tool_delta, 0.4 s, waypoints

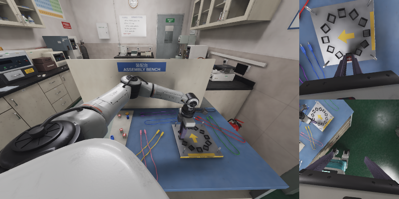R 310 49 -65, 0 100 0, 59 0 -81, 128. L 204 524 418, 0 100 0, 1 0 -100, 19. Base. Head 54 32. Camera 574, 0 53 85, 100 0 0

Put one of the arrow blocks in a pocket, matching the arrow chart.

R500500500 L500500509500500500481 B500500500
